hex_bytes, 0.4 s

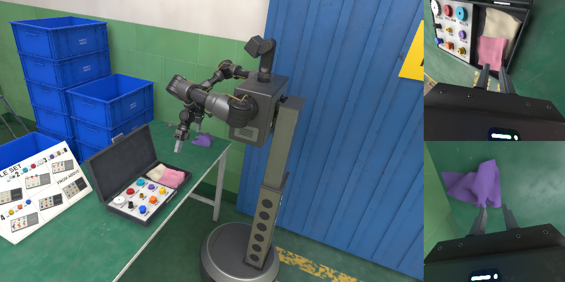R -20 930 1778, 0 100 0, -24 0 -97, 35. L -132 887 1409, -21 87 -45, 36 50 79, 22. Base. Camera 1845, 4 50 87, 100 -8 0

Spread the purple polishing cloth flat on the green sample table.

7B38188627FE80648DB5F800800800800800800CD2800800800
